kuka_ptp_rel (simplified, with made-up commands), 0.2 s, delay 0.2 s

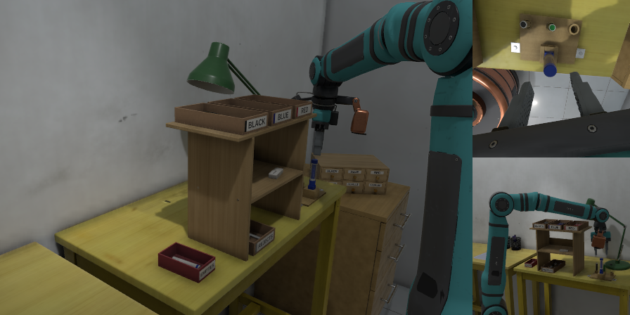R joints 1 3 101 0 72 114, 695 -6 162, 5 0 -100, 91 -41 5, 50. Camera -338 393 451, 95 -14 -29, -14 -99 4

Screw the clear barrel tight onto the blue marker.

PTP_REL {A1 1.21, A2 -2.98, A3 2.36, A4 0.23, A5 -5.14, A6 -1.35}
